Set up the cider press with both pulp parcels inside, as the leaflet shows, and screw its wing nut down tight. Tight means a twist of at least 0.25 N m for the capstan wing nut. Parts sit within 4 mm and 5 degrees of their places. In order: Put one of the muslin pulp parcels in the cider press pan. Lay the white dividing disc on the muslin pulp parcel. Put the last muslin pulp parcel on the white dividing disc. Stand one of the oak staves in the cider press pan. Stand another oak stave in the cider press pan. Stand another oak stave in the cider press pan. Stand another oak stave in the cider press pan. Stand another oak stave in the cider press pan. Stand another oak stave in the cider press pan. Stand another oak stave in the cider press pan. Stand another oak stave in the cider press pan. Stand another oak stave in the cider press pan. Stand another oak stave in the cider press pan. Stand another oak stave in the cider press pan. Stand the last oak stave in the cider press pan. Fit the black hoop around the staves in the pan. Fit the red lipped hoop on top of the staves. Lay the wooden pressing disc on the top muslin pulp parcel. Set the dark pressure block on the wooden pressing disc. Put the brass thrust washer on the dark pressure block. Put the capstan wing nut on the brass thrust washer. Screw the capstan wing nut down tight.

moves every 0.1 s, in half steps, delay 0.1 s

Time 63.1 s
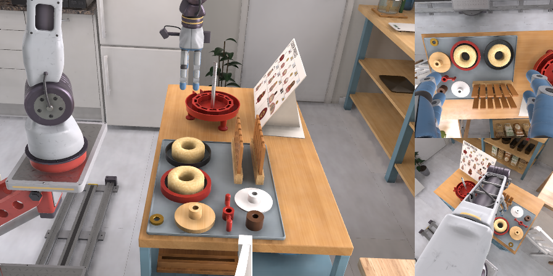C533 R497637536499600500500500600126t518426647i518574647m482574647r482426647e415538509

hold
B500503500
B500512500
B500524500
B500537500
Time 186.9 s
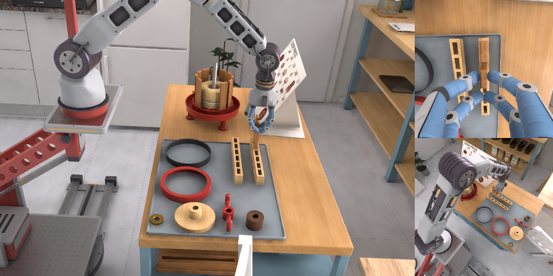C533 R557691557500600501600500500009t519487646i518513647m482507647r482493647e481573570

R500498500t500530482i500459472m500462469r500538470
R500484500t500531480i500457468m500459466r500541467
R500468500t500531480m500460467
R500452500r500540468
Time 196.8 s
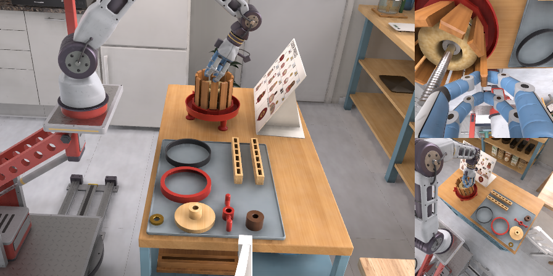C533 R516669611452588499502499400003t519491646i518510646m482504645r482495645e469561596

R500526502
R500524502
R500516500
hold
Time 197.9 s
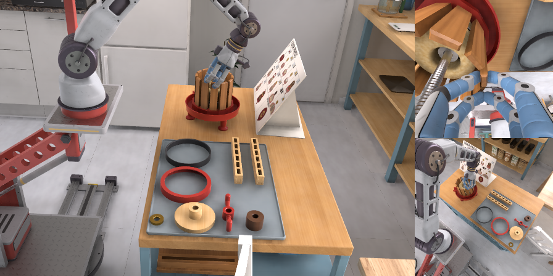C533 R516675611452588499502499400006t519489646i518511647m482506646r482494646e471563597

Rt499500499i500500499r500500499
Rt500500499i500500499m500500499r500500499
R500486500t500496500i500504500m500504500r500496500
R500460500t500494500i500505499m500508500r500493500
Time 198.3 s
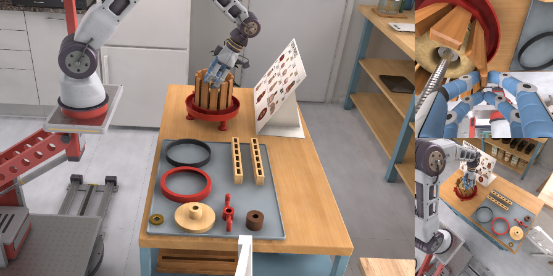C533 R516675611452588499502499400009t519488646i518513647m482507646r482492645e471563597

R497442495501496496500t500496501i500503500m500507501r500494501
R494442488506490491500t500495500i500504500m500508501r500492501
R489464475508484490500t500493501i500506501m500510501r500491501
R488494462508482490500t500490500i500509500m500512500r500489500
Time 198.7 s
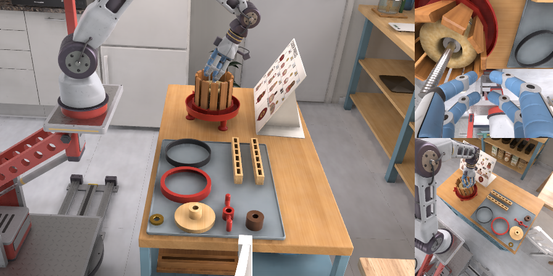C533 R515665610455589499505501400018t519483646i518517646m482514646r482486646e465558596

R483518455507484489500t500489500i500511500m500512500r500488500
R483528455507486489500t500489500i500512500m500512500r500488500
R483530455504486491500t500489500i500512500m500512500r500488500
R485534456504488493500t500489500i500512500m500512500r500488500
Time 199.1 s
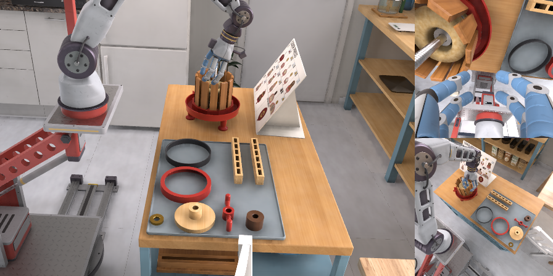C533 R512667602462593499516506402042t519470647i518528647m482528647r482472646e460554591

R483532455504488491500t500488500i500512500m500512500r500488500
R483532455504488491500t500488500i500512500m500512500r500488500
R483532455504486491500t500489500i500512500m500512500r500488500
R483532455504486493500t500489500i500512500m500512500r500488500
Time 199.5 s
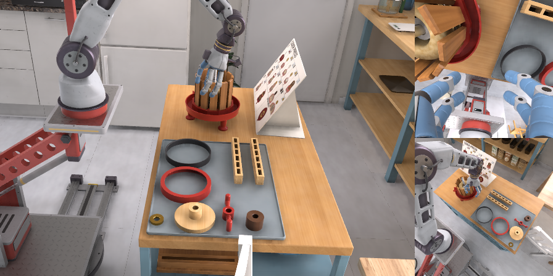C533 R509673593468595499525508404071t519456647i518542647m482542647r482458646e458553588

R483532455504486491500t500489500i500512500m500512500r500488500
R485532458504488491500t500489500i500512500m500512500r500488500
R485532458504488491500t500489500i500512500m500512500r500488500
R483532455504486493500t500489500i500511500m500512500r500488500
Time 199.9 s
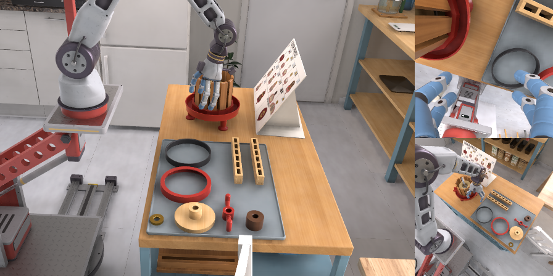C533 R506680584473596500535509407099t519442647i518557647m482556647r482444647e457552584

R483532455502486492500t500488500i500511500m500511500r500488500
R483532455502486490500t500490499i500511499m500511499r500489499
R483532455502488490500t500490496i500511497m500510497r500490497
R483532455502488490500t500490494i500511495m500510495r500490495
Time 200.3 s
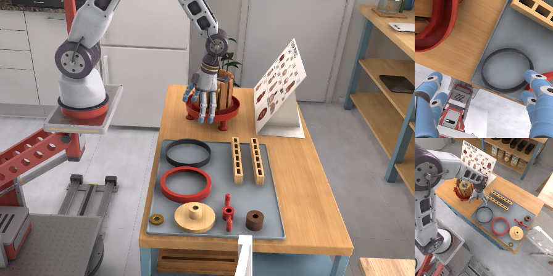C533 R503688574480598500545509411126t519425646i518573646m482573646r482427646e457552578

R485534458502486492500t500488493i500511494m500511494r500489494
R485534458502486492500t500488492i500511492m500512492r500488492
R486538460502486490500t500489492i500512492m500512492r500488492
R486540464502486490500i500509493m500510493r500490493
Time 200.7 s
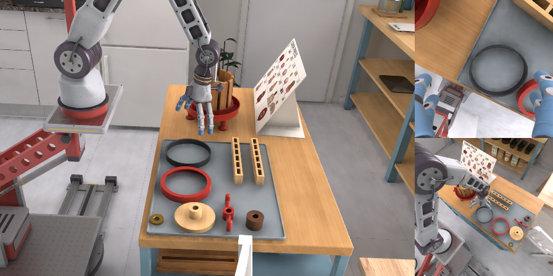C533 R500695565486599500553508416126t519411638i518586639m482586639r482414639e458553573

R487544468500486490500r500494496
R488548473500486490500
R491552477500484490500
R494554482500484490500
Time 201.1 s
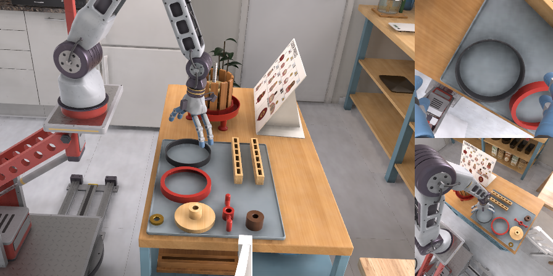C533 R498702560492600500561505421126t519406633i518593634m482593634r482407634e461556570

R496552489500486490500
R495548493500488492500
R497536497501490494500
R498518500
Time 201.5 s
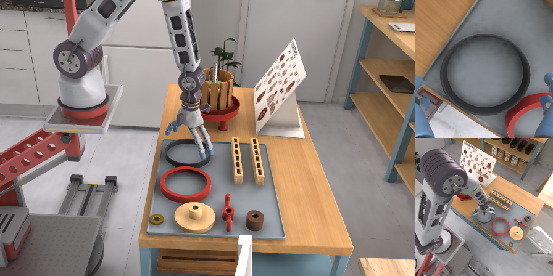C533 R497713557498600500569501428126t519406633i518593634m482594634r482407634e468561566

R500504500
hold
hold
R500512500
R500524502t500503502i500498501m500498501r500502501
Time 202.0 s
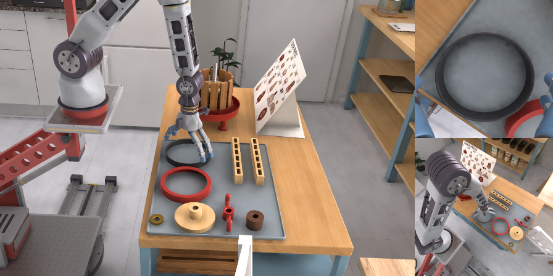C533 R497715557499600501571501429126t519406633i518593634m482594634r482407634e470563564

R500532500t500507505i500494504m500494504r500506504
R500526500t500510507i500491506m500491506r500509506
R500518500t500511508i500489508m500489508r500511508
Rt500510507i500501499m500498501r500511507
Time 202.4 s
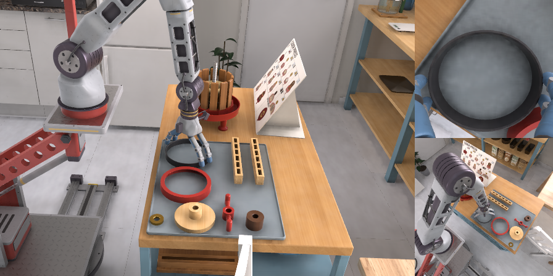C533 R497721557499600501571501429126t519412638i518589637m482589637r482412637e473567564

Rt500504502i500491505m500491505r500508504
Rt500517506i500469511m500469511r500528509
Rt500530508i500446513m500446513r500548510
Rt500534509i500442511m500442511r500554509
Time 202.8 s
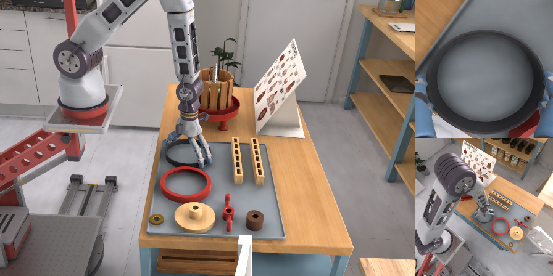C533 R497721557499600501571501429126t519416640i518587638m482587638r482415639e474567563

hold
R500492500r500553509
R500472500
R500440500500496500500
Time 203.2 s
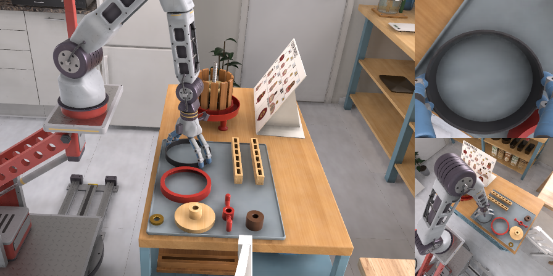C533 R497721557499600501571501429126t519417640i518586638m482586638r482416639e474567564

R502406500500490500500
R503380507500484500500
R503368513500480500500
R507364524500476500500
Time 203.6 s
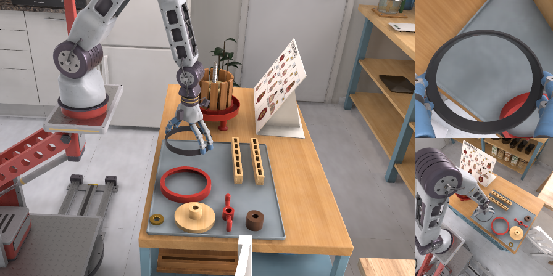C533 R497701558500600501576501435126t519417640i518586638m482586638r482416639e454551570

R514368538500476500500
R520376556500474502500
R525386573500474502500
R529400589500474500500
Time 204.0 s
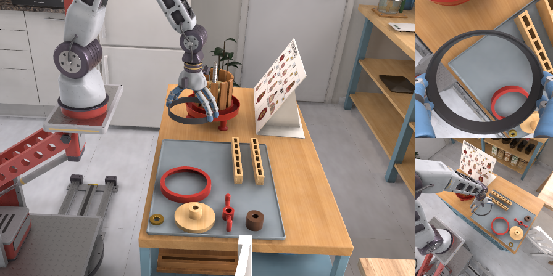C533 R499678565500600500585500447126t519417640i518586638m482586638r482416639e439544576

R532414604502474500500
R536432615502476500500
R538446621502476500500
R539458626502478500500
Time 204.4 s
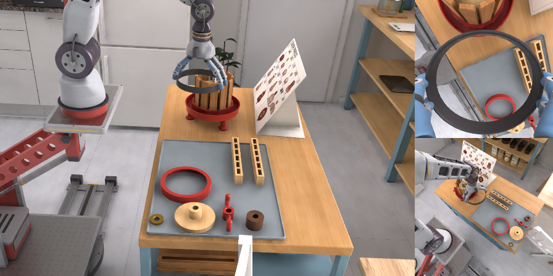C533 R505660584499600500593500463126t519417640i518586638m482586638r482416639e430541583

R543468628502478500500
R543484630502478500500
R541506630502476500500
R536540613502474500500
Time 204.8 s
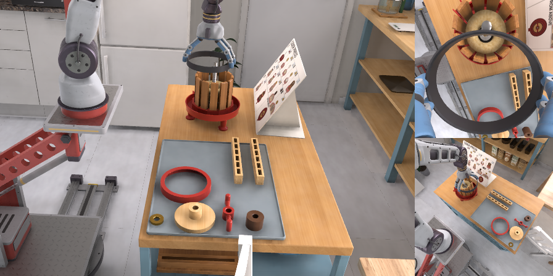C533 R514653613499600500598501481126t519417640i518586638m482586638r482416639e437544593

R528576584500474500500
R517588551500478498500
R507576524502484498500
R503548507502492498500
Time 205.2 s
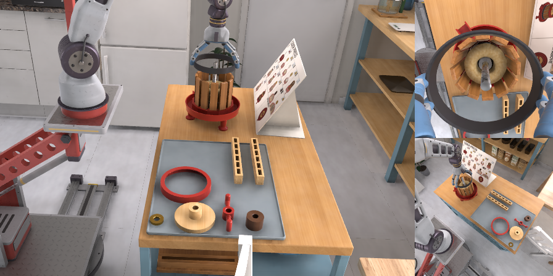C533 R519667628499600499600501497126t519417640i518586638m482586638r482416639e449550601

R502524500t499533508i501443510m501444510r501552509
hold
R500498500
hold
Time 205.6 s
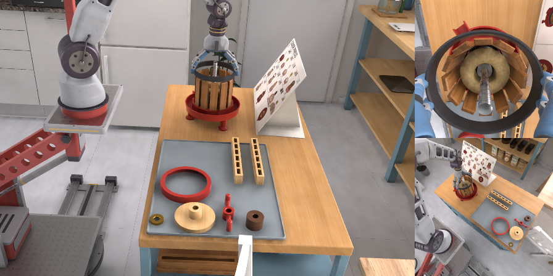C533 R519672628499600500600501499126t519417640i518585638m482585638r482416639e450550602

Rt499535509i500445510m500445510r500555509
R500504498
R502508498
R502512498
R500512500
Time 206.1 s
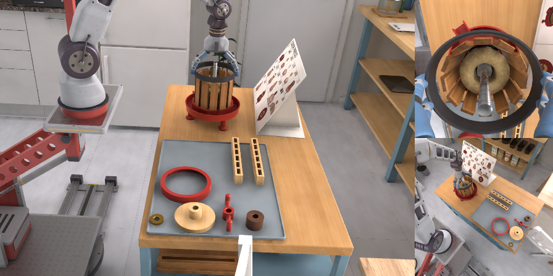C533 R519673628500600500600500499126t519417639i518585638m482585638r482416639e451551602

R498518500
R500522500
R500530500
R500532500
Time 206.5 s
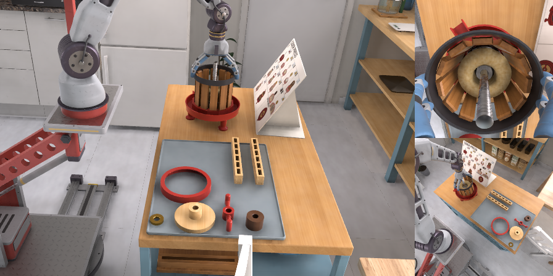C533 R519677628500600500600500499126t519417639i518585638m482585638r482416639e454552603

R500532500
R500526500
R500514500
hold
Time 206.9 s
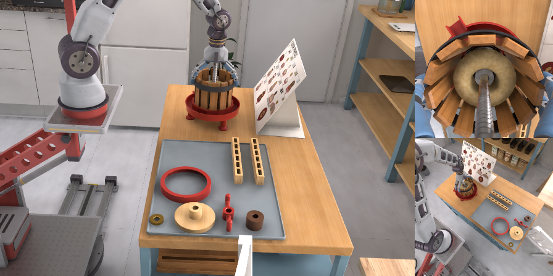C533 R519683628499600500600501499126t519417639i518585638m482585638r482416639e456554604

hold
Rt500526508i500459511m500459511r500541510
Rt500508504i500487506m500487506r500513506
Rt500499500i500500501m500500501r500500501
Ri500501500m500501500r500500501
Rt500500499i500500499m500500499r500501500
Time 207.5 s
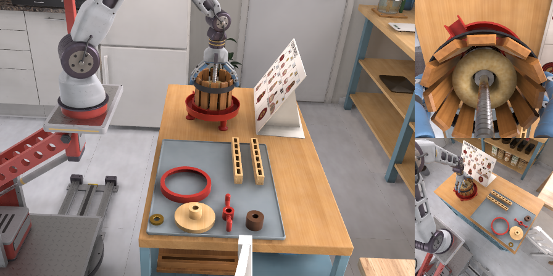C533 R519684628500600500600500499126t519414639i518588637m482588638r482413638e457554604

Ri500501499m500501499r500500499
Rt500497497i500504497m500504497r500497497
R500496500t500492494i500509495m500509495r500491495
R500474500t499489493i500512494m500511494r500487494
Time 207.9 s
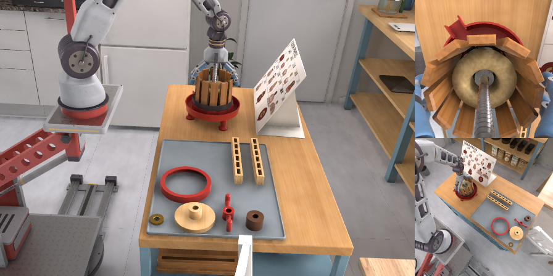C533 R519683628500600500600500499126t519412636i518590635m482590636r482412637e456554604

R498448498502498502500t499494497i500506497m500506497r500493496
R497426485502488500500t499499500m500501500
R495426468500478500500i500497501m500498501r500502500
R488454436498472500500t500501501i500497501m500497501r500502501
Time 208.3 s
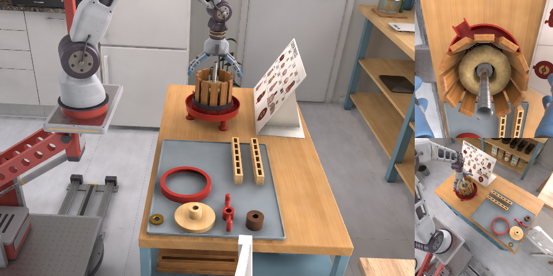C533 R519670625500600501600500507126t518406633i518596633m482596633r482406633e449549600

R482494406500470502500
R477528382500470502500
R475542375500472500500
R475548373498472500500
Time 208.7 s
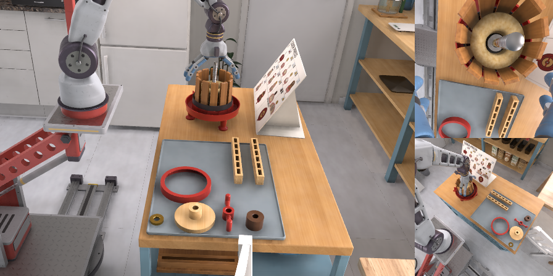C533 R515672607499600501597501525126t518406633i518593634m482593634r482407634e446547593

R475548373498472500500
R475548373498472500500m500501500
R474548371498472500500
R475548372498470500500
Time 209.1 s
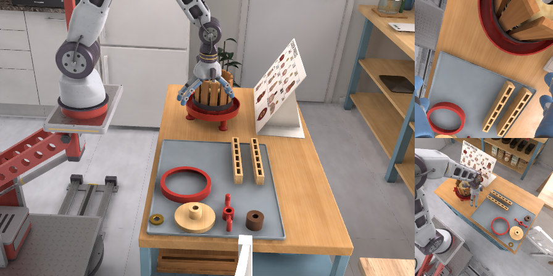C533 R510682582499600501590500543126t518407633i518593634m482594634r482407634e448548584

R475548372498470500500
R475548373498472500500
R473548373498472500500
R475548372498472502500
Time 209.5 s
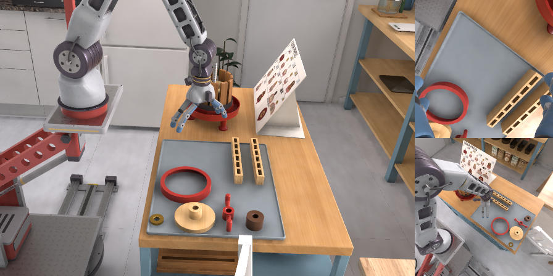C533 R505691556499600501579500561126t518407633i518593634m482594634r482407634e453550571

R476548370498472502500
R477548372498472500500
R475550373498472500500
R477554382498472500500
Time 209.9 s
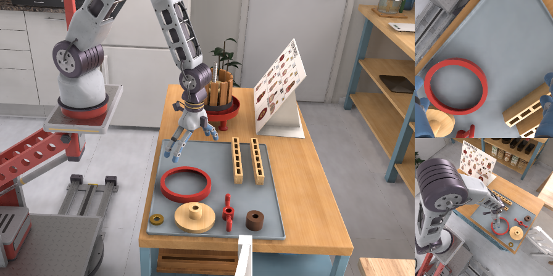C533 R500701530499600501566500575126t518407633i518593634m482594634r482407634e457557555

R482560398498472500500
R488558434498478500500
R495552468498484500500
R500532492
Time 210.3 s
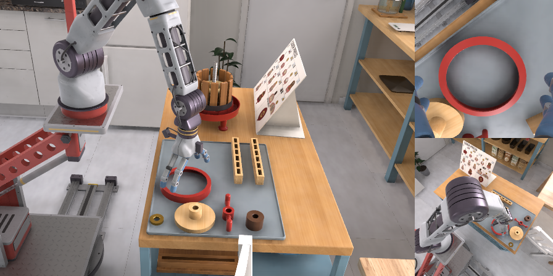C533 R496714513499600501551500586126t518407633i518593634m482594634r482407634e462567539

hold
hold
hold
hold
R500512500
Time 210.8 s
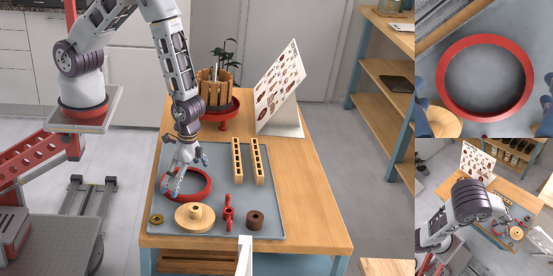C533 R496715512499600501550500587126t518407633i518593634m482594634r482407634e463568538

R500524502t500502501i500498501m500499500r500502501
R500532502t500505504i500494504m500496502r500505504
R500528500t500509506i500491506m500492505r500509506
R500518500t500510508i500489508m500490507r500511508
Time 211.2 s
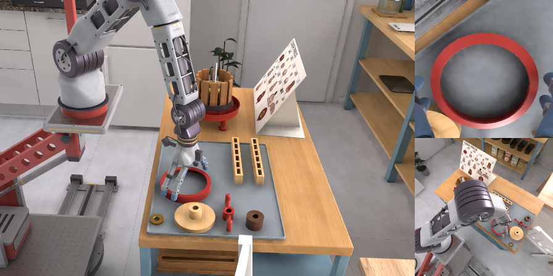C533 R496720513499600501550500587126t518410636i518590636m482592635r482409636e466572536

Rt500510508i500489508m500489508r500512508
Rt500498499i500498501m500499501r500502501
R500504500t500511504i500480508m500481508r500521508
Rt500525507i500458511m500459511r500542511
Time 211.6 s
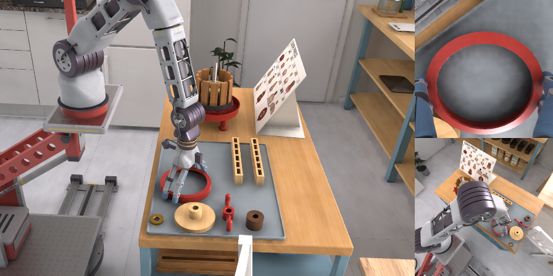C533 R496721513499600501550500587126t518414640i518587638m482588638r482413639e466572536

Rt500536509i500442510m500443510r500559510
hold
R498494500
R500474500r500557509
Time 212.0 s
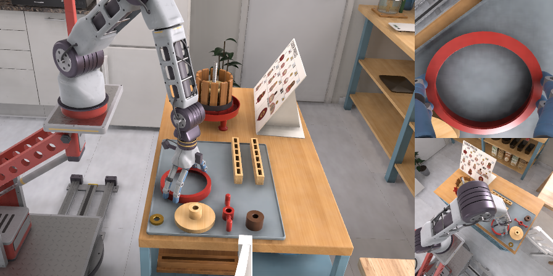C533 R496721513499600501550500587126t519417640i518584639m482584639r482416640e466572536

R502444509500504502500
R506416528500512502500
R512404558500520500500
R519412588500522500500
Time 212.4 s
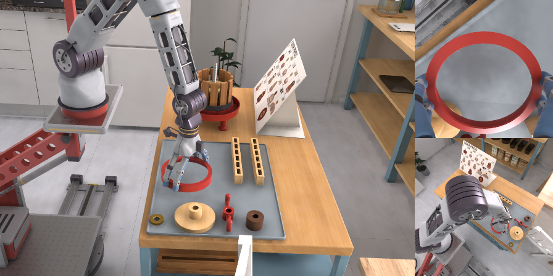C533 R497709516499600500555501584126t519417640i518584639m482584639r482416640e462565541

R523422610500524500500
R523428618500524500500
R522426620502524500500
R524428620502522500500
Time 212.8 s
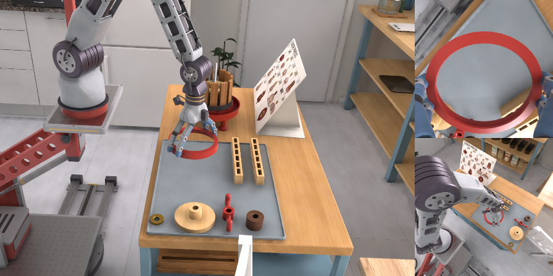C533 R501693538499600499568501573126t519417640i518584639m482584639r482416640e454554558

R525428618502522500500
R525428618502524500500
R525428618502524500500
R524428620502524500500
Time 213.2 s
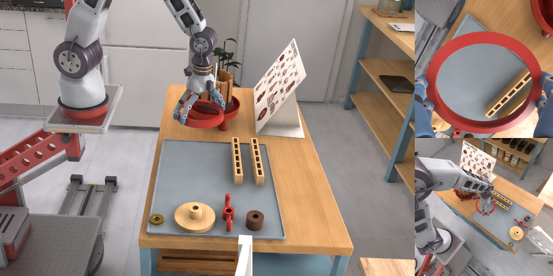C533 R506679561498600500579502561126t519417640i518584639m482584639r482416640e446547573

R524428620500522500500
R525428618500522500500
R525426618502524498500
R525426618502524498500
